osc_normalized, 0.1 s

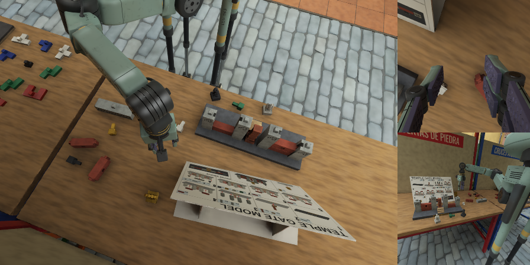R 731 136 159, 0 0 -100, 50 -86 -1, 47. Base. Camera 891 274 761, -36 -8 -93, -34 94 5

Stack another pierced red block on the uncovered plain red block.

[0.084, -0.135, -0.065, -0.010, -0.006, -0.096, 0.22, 0.000, 0.000, 0.000]
